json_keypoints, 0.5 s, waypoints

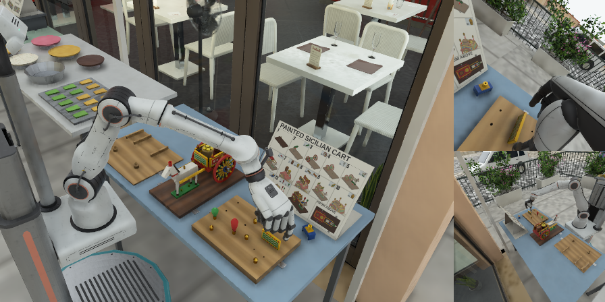R 509 -508 91, 0 0 -100, 15 -99 0, 61, tips 21 10 177, 21 122 178, 9 61 105, -14 57 93, -31 56 84. Base. Camera -170 -1114 1048, 50 64 -59, 80 -59 3
{"arm": {"points": [509.9, -508.4, 211.2, 503.5, -468.2, 91.3, 515.4, -548.1, 91.1], "thumb": [20.9, 9.9, 176.6], "index": [20.8, 122.4, 178.0], "middle": [9.2, 61.5, 105.4], "ring": [-13.7, 56.9, 93.5], "little": [-30.5, 56.0, 84.1]}, "base": [0.0, 0.0, 0.000]}

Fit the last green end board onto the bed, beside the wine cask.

{"arm": {"points": [510.0, -508.9, 175.7, 503.6, -468.6, 55.8, 515.5, -548.5, 55.6], "thumb": [20.9, 9.8, 176.6], "index": [20.9, 122.6, 178.0], "middle": [9.2, 61.5, 105.5], "ring": [-13.8, 56.3, 92.9], "little": [-30.4, 56.0, 83.9]}}
